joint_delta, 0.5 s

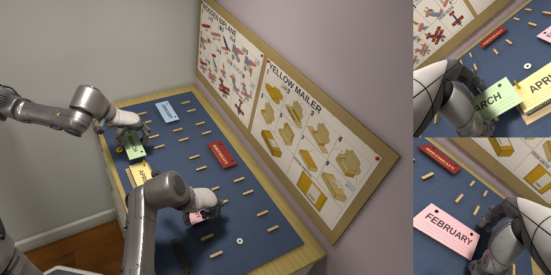R joints 17 35 -50 113 0 -81 69, 545 -188 50, 0 0 -100, 99 -16 0, 66, tips 12 10 134, 26 92 136, 7 92 135, -11 44 71. L joints 11 33 -47 124 2 -80 50, 499 150 79, 0 0 -100, -99 16 0, 54, tips 13 -14 134, 26 -84 135, 7 -85 135, -11 -44 70. Torso joints 898. Base. Camera 223 -576 868, 45 55 -70, 81 -58 7

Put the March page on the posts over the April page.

R500500500500500500500501t500500500i500500500m500499500r500500500 L510449469491460462514498t500498500i500501500m500501500r500500500 B500500500
